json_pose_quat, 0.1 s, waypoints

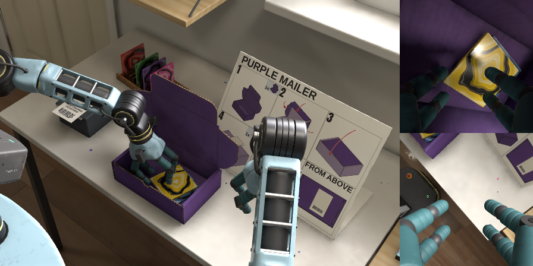R 431 -326 265, 16 20 -97, 77 -64 0, 43, tips 19 -30 131, 19 30 131, -19 30 131, -19 -30 131. L 490 2 39, 12 -25 -96, 42 -87 28, 44, tips 19 30 131, 19 -30 131, -19 -31 131, -19 30 131. Base. Camera -134 -631 1061, 55 45 -70, 63 -78 0
{"right": {"position": [0.431, -0.326, 0.265], "rotation": [0.055, -0.898, -0.420, -0.117], "gripper": 0.043, "thumb": [0.019, -0.030, 0.131], "index": [0.019, 0.030, 0.131], "middle": [-0.019, 0.030, 0.131], "ring": [-0.019, -0.030, 0.131]}, "left": {"position": [0.490, 0.002, 0.039], "rotation": [0.136, 0.965, 0.221, 0.032], "gripper": 0.044, "thumb": [0.019, 0.030, 0.131], "index": [0.019, -0.030, 0.131], "middle": [-0.019, -0.031, 0.131], "ring": [-0.019, 0.030, 0.131]}, "base": [0.000, 0.000, 0.000]}

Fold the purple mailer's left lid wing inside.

{"right": {"rotation": [0.055, -0.900, -0.418, -0.114], "index": [0.019, 0.030, 0.132], "middle": [-0.019, 0.030, 0.132], "ring": [-0.019, -0.030, 0.132]}, "left": {"position": [0.486, 0.009, 0.120], "rotation": [0.141, 0.964, 0.221, 0.032], "thumb": [0.019, 0.030, 0.130], "ring": [-0.019, 0.031, 0.131]}, "base": [0.000, -0.001, 0.000]}
